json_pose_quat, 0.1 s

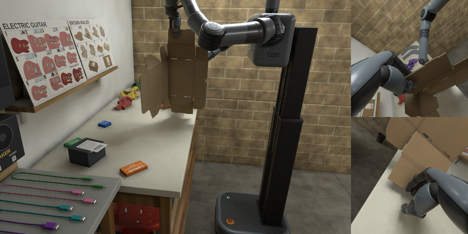R 493 -158 885, 3 24 -97, 16 96 24, 31, tips 17 23 124, 26 71 125, 6 70 124, -15 71 121. L 526 13 1370, 1 -5 -100, 1 100 -5, 0, tips 17 -37 124, 24 -49 124, 6 -52 123, -13 -53 121. Base. Camera 333 1446 1465, 12 -92 -37, -99 -14 2
{"right": {"position": [0.493, -0.158, 0.885], "rotation": [0.003, 0.084, 0.989, 0.119], "gripper": 0.031, "thumb": [0.017, 0.023, 0.124], "index": [0.026, 0.071, 0.125], "middle": [0.006, 0.070, 0.124], "ring": [-0.015, 0.071, 0.121]}, "left": {"position": [0.526, 0.013, 1.370], "rotation": [0.004, 0.004, 1.000, -0.026], "gripper": 0.000, "thumb": [0.017, -0.037, 0.124], "index": [0.024, -0.049, 0.124], "middle": [0.006, -0.052, 0.123], "ring": [-0.013, -0.053, 0.121]}, "base": [0.000, 0.000, 0.000]}

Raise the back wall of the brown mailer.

{"right": {"position": [0.493, -0.131, 0.885], "rotation": [0.005, 0.082, 0.989, 0.123]}, "left": {"position": [0.526, 0.009, 1.371], "rotation": [0.006, 0.004, 1.000, -0.013], "thumb": [0.023, -0.064, 0.111], "index": [0.022, -0.029, 0.114], "middle": [0.006, -0.050, 0.122], "ring": [-0.013, -0.050, 0.120]}}
